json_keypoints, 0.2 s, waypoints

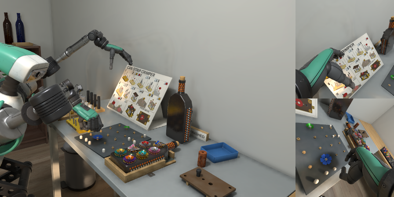R 455 -100 70, 1 0 -100, 86 -51 1, 10, tips 17 29 106, 18 65 108, 6 43 75, -9 40 66, -22 39 59. L 665 265 296, 20 -31 -93, -98 -4 -19, 96, tips 15 12 123, 21 -106 124, 4 -106 125, -13 -107 122, -28 -104 102. Base. Camera 354 -1146 555, 31 90 -30, 95 -31 4
{"right": {"points": [453.5, -99.8, 190.0, 441.6, -92.2, 69.9, 467.5, -107.7, 70.1], "thumb": [17.4, 29.1, 106.4], "index": [17.6, 65.2, 107.8], "middle": [6.4, 43.4, 74.6], "ring": [-9.5, 40.1, 65.7], "little": [-21.5, 38.9, 59.3]}, "left": {"points": [641.6, 301.8, 407.4, 608.5, 262.2, 284.5, 722.2, 267.3, 306.9], "thumb": [15.1, 12.0, 123.1], "index": [21.1, -105.7, 124.2], "middle": [4.0, -106.2, 125.3], "ring": [-12.5, -106.9, 121.5], "little": [-28.1, -104.4, 102.2]}, "base": [0.0, 0.0, 0.000]}

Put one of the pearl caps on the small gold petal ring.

{"right": {"points": [433.4, -57.2, 177.6, 421.0, -48.5, 57.6, 446.6, -65.0, 57.7], "thumb": [17.5, 28.4, 106.1], "index": [17.4, 65.3, 107.6], "middle": [6.4, 43.2, 73.6], "ring": [-9.5, 40.0, 65.7], "little": [-21.3, 38.9, 59.3]}, "left": {"points": [641.9, 301.2, 407.7, 608.8, 262.2, 284.6, 722.5, 267.4, 307.0]}, "base": [-0.1, 0.0, 0.000]}
